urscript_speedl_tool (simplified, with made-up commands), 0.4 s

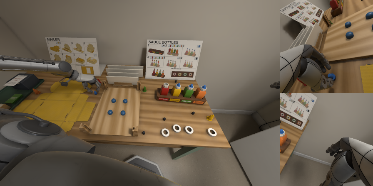R 574 282 234, 0 100 0, 33 0 94, 104, tips 9 -10 133, 25 112 135, 6 113 135, -11 113 131. L -329 492 461, 0 100 0, -90 0 -45, 24, tips 15 -31 134, 25 -71 135, 7 -71 135, -11 -44 71. Base. Camera 530, 0 75 66, 100 0 0

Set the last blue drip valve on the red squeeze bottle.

right: speedl(in_tool([0.000, 0.000, 0.000, 0.00, 0.00, 0.00]), a=5)
right: rq_move(0)
right: set_thumb([0.000, 0.000, 0.000])
right: set_index([0.000, 0.000, 0.000])
right: set_middle([0.000, 0.000, 0.000])
right: set_ring([0.000, 0.000, 0.000])
left: speedl(in_tool([-0.001, -0.001, 0.019, 0.00, 0.00, 0.00]), a=5)
left: rq_move(228)
left: set_thumb([0.003, -0.012, 0.000])
left: set_index([0.000, 0.015, 0.000])
left: set_middle([0.000, 0.016, 0.000])
left: set_ring([0.000, 0.000, 0.000])
set_base([0.000, 0.000, 0.000])
